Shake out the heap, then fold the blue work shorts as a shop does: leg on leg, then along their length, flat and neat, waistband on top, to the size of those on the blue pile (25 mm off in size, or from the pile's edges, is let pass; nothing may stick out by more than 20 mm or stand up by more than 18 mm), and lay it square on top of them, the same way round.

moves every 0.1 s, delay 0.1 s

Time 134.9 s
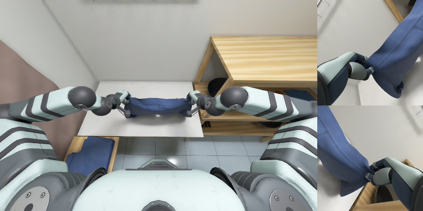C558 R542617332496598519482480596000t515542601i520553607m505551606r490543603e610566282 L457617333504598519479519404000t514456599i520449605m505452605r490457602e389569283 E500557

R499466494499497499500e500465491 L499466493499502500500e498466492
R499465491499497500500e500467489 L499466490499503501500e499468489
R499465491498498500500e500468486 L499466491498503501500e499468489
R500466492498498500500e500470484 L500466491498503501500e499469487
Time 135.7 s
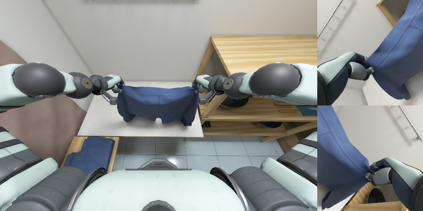C558 R542590327496599515474485595000t515542601i520553607m505551606r490543603e610541270 L457590328504599514472515405000t514456599i520449605m505452605r490457602e388544272 E500557

R499466492498497500500e497482485 L500466491499503501500e503476482
R500466492499497500500e497483485 L500466492498503501500e503479483
R500466492499498499500e497486488 L500467492498503501500e504481484
R500466492498498499500 L500467492498503500500e504484486
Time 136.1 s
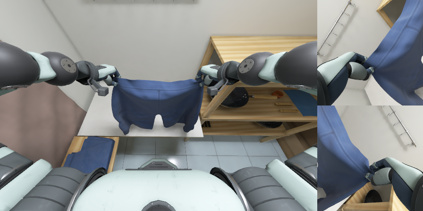C558 R542576324496599512470487594000t515542601i520553607m505550606r490543603e609534264 L457576325504599512468512406000t514456599i520449605m505452605r490457602e389535265 E500557

R499466492498497500500 L499466492498503500500
R499466492498497500500 L499466492498502501500
R500472488498497499500 L500472488498502501500
R500482481498498499500 L500483481498503501500
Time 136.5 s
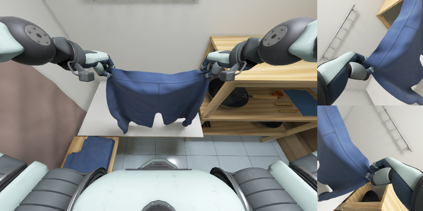C558 R542563320497600509466491593000t515542601i520553607m505550606r490543603e607529260 L457563321504600509464509407000t514456599i520449605m505452605r490457602e391529260 E500557

R500490475498498499500 L499491475498503501500
R500493473498498499500 L499493473498502501500
R500493473497497499500 L500493473498502501500
R500493474497497499500 L500494474497502502500
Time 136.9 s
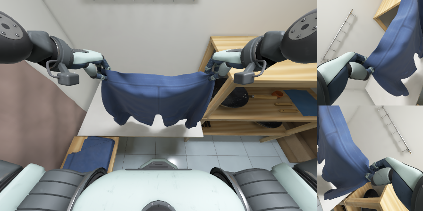C558 R542560310498600506462494592000t515542601i520553607m505550606r490543603e608528256 L457560311503600506461506408000t514456599i520449605m505452605r490457602e390528256 E500557

R500493475497497499500 L500494475497503502500
R499493475497498499500 L500493475497503501500
R499493474497498499500 L500493474497502501500
R499493473498497499500 L500493474497502501500
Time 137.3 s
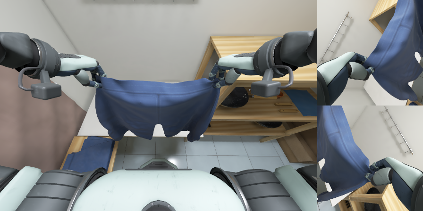C558 R541557300499600502459498591000t515542601i520553607m505550606r490543603e608527251 L456558301501600502457502410000t514456599i520449605m505452605r490457602e389528251 E500557

R500494479498498499500 L500495479498502501500
R501497489 L500497489
hold
hold
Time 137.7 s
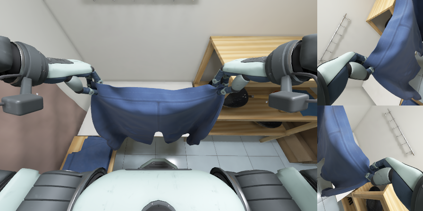C558 R541556295500600500458500591000t515542601i520553607m505550606r490543603e609527250 L456556296500600500456500410000t514456599i520449605m505452605r490457602e389527250 E500557

hold
hold
hold
R500499497 L500499497
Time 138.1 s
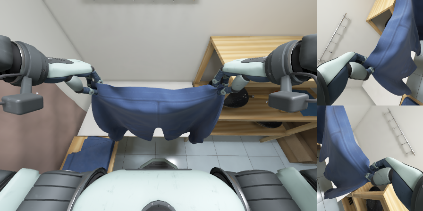C558 R541556295500600500458500591000t515542601i520553607m505550606r490543603e609527249 L456556296500600500456500410000t514456599i520449605m505452605r490457602e389527249 E500557

R500499497 L500499497
hold
R500499499
hold
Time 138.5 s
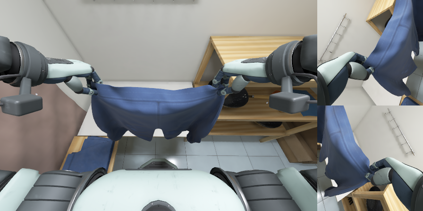C558 R541556295500600500458500591000t515542601i520553607m505550606r490543603e609527249 L456556296500600500456500410000t514456599i520449605m505452605r490457602e389527249 E500557

hold
B497498500
B489493500
B482489500
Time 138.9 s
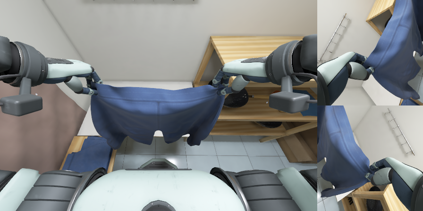C558 R541556294500600499458501591000t515542601i520553607m505550606r490543603e610526248 L457557295500600499456500410000t514456599i520449605m505452605r490457602e390527248 E500557

B482490500
hold
hold
hold
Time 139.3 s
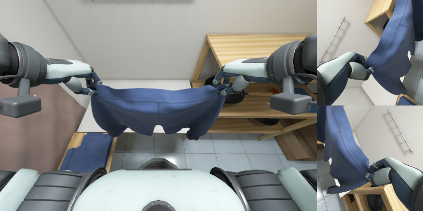C557 R541556295500600501458499591000t515542601i520553607m505550606r490543603e607527252 L456556296500600501456501410000t514456599i520449605m505452605r490457602e387528252 E500557

hold
hold
hold
hold
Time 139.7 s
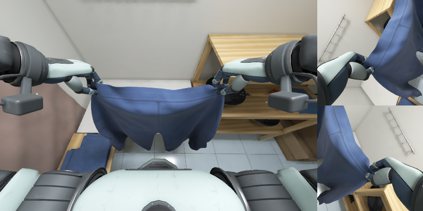C558 R541556294500600499458501591000t515542601i520553607m505550606r490543603e609526248 L457556295500600499456500410000t514456599i520449605m505452605r490457602e390527248 E500557

hold
hold
hold
hold
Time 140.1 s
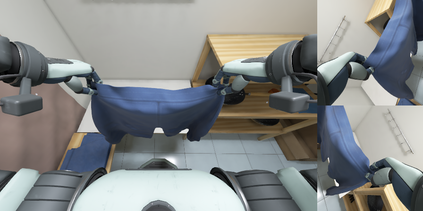C558 R541556295500600500458500591000t515542601i520553607m505550606r490543603e609527249 L456556296500600500456500410000t514456599i520449605m505452605r490457602e389527249 E500557

hold
hold
hold
hold
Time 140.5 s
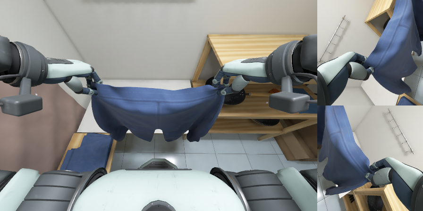C558 R541556295500600500458500591000t515542601i520553607m505550606r490543603e609527249 L456556295500600500456500410000t514456599i520449605m505452605r490457602e389527249 E500557

hold
hold
hold
R500499498 L500499498
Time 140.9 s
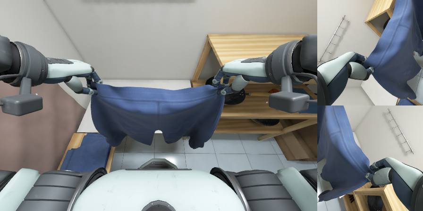C558 R541556295500600500458500591000t515542601i520553607m505550606r490543603e609527249 L456556296500600500456500410000t514456599i520449605m505452605r490457602e389527249 E500557

hold
hold
hold
hold
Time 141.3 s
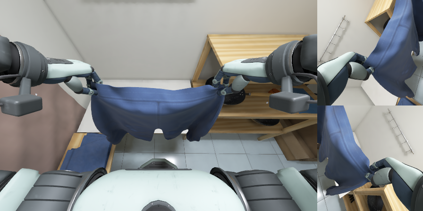C558 R541556295500600500458500591000t515542601i520553607m505550606r490543603e609527249 L456556296500600500456500410000t514456599i520449605m505452605r490457602e389527249 E500557

hold
hold
hold
hold
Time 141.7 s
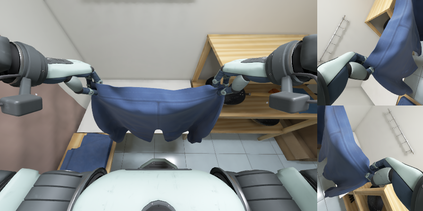C558 R541556295500600500458500591000t515542601i520553607m505550606r490543603e609526249 L456556296500600500456500410000t514456599i520449605m505452605r490457602e389527249 E500557

hold
hold
hold
hold
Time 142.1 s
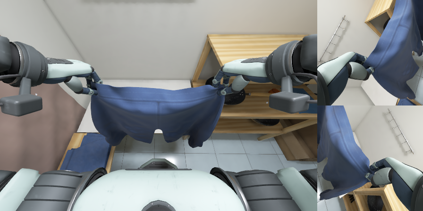C558 R541556295500600500458500591000t515542601i520553607m505550606r490543603e609526249 L456556296500600500456500410000t514456599i520449605m505452605r490457602e389527249 E500557

hold
hold
hold
hold
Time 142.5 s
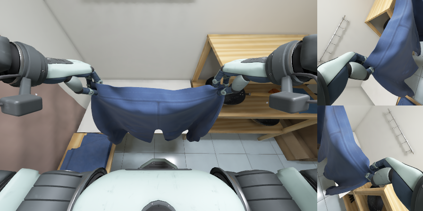C558 R541556295500600500458500591000t515542601i520553607m505550606r490543603e609526249 L456556296500600500456500410000t514456599i520449605m505452605r490457602e389527249 E500557

hold
hold
hold
hold
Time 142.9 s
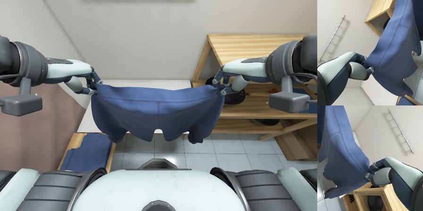C558 R541556295500600500458500591000t515542601i520553607m505550606r490543603e609526249 L456556296500600500456500410000t514456599i520449605m505452605r490457602e389527249 E500557

hold
hold
hold
hold
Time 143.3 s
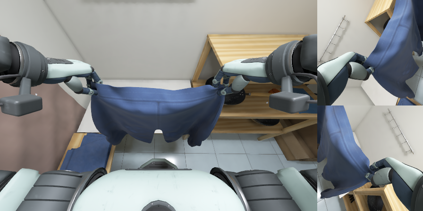C558 R541556295500600500458500591000t515542601i520553607m505550606r490543603e609526249 L456556296500600500456500410000t514456599i520449605m505452605r490457602e389527249 E500557

hold
hold
hold
hold
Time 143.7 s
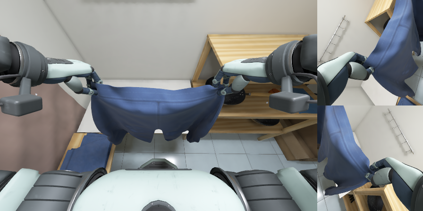C558 R541556295500600500458500591000t515542601i520553607m505550606r490543603e609526249 L456556296500600500456500410000t514456599i520449605m505452605r490457602e389527249 E500557

hold
hold
hold
R500500498 L500500498
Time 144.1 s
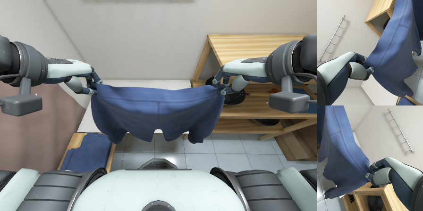C558 R541556295500600500458500591000t515542601i520553607m505550606r490543603e609526249 L456556296500600500456500410000t514456599i520449605m505452605r490457602e389527249 E500557

R500504498e500505500 L500504498e500504500
R500510499e500511500 L500510499e500511500
R500516499e500518500 L500516499e500518500
R500522499e500522500 L500522499e500522500
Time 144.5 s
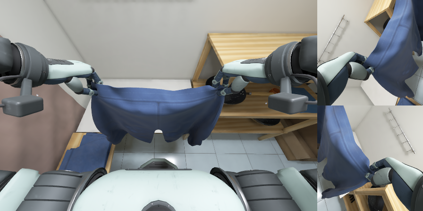C558 R541556295500600500458500591000t515542601i520553607m505550606r490543603e609527249 L456556296500600500456500410000t514456599i520449605m505452605r490457602e389528249 E500557

R500527499e502525501 L500527499e499525501
R500526499e502525501 L500527498e498525501
R500522498e501523500 L500523498e499523500
R500520498e500522500 L500520498e500522500
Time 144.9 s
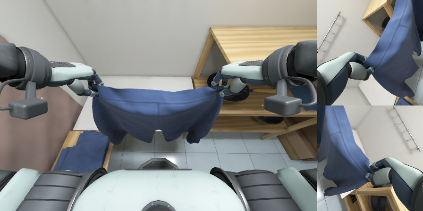C558 R541558295500600500458500591000t515542601i520553607m505550606r490543603e609527249 L456558295500600500456500410000t514456599i520449605m505452605r490457602e388528249 E500557

R500522498e500522500 L500521499e500522500
R500522499e500522500 L500522499e500522501
R501521499e500522500 L500521499e500522500
R501521499e500522500 L500521499e500522500
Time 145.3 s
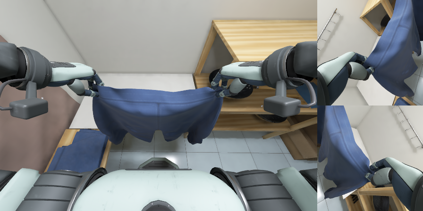C558 R541558295500600500458500591000t515542601i520553607m505550606r490543603e609527249 L456558296500600500456500410000t514456599i520449605m505452605r490457602e388528249 E500557

R500521499e500522500 L500521498e500522500
R500521499e500521500 L500521498e500522500
R500520498e500521500 L500520499e500521500
R500518498e499520500 L500518499e501520500
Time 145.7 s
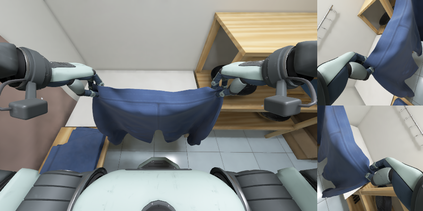C558 R541558295500600500458500591000t515542601i520553607m505550606r490543603e609527249 L456558295500600500456500410000t514456599i520449605m505452605r490457602e388528249 E500557

R500513499e497518500 L500513499e502518500
R500507499e498511500 L500507498e502511500
hold
hold
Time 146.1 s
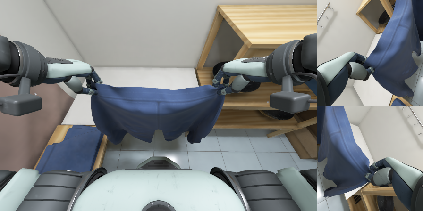C558 R541556295500600500458500591000t515542601i520553607m505550606r490543603e609526249 L456556295500600500456500410000t514456599i520449605m505452605r490457602e389527249 E500557

hold
hold
hold
hold
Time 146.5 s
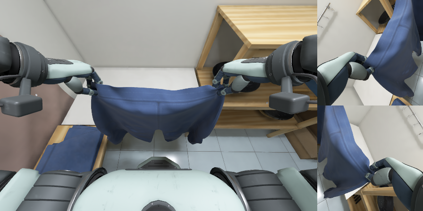C558 R541556295500600500458500591000t515542601i520553607m505550606r490543603e609527249 L456556295500600500456500410000t514456599i520449605m505452605r490457602e389527249 E500557

hold
hold
hold
hold
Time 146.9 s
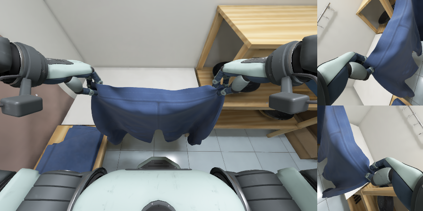C558 R541556295500600500458500591000t515542601i520553607m505550606r490543603e609527249 L456556295500600500456500410000t514456599i520449605m505452605r490457602e389527249 E500557

hold
hold
hold
hold
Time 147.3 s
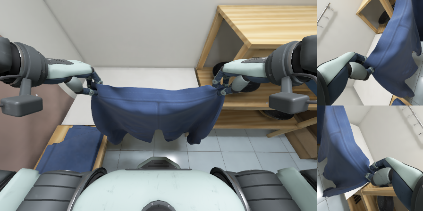C558 R541556295500600500458500591000t515542601i520553607m505550606r490543603e609527249 L456556295500600500456500410000t514456599i520449605m505452605r490457602e389527249 E500557

hold
hold
hold
hold
